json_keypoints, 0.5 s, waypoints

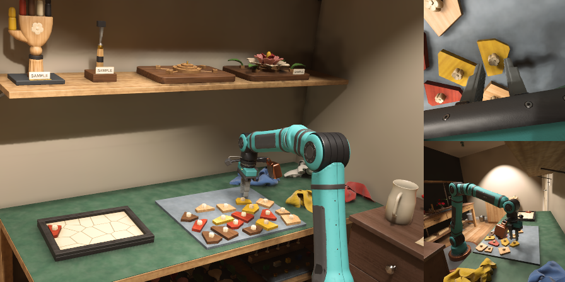R 769 -199 63, 0 0 -100, 94 -34 0, 30. Camera -676 1107 896, 76 -58 -30, -58 -81 10
{"arm": {"points": [769.5, -199.2, 182.9, 745.6, -190.6, 63.0, 792.7, -207.5, 62.8]}}

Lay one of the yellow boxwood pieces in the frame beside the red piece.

{"arm": {"points": [769.1, -197.2, 158.3, 745.2, -188.9, 38.4, 792.2, -205.8, 38.3]}}
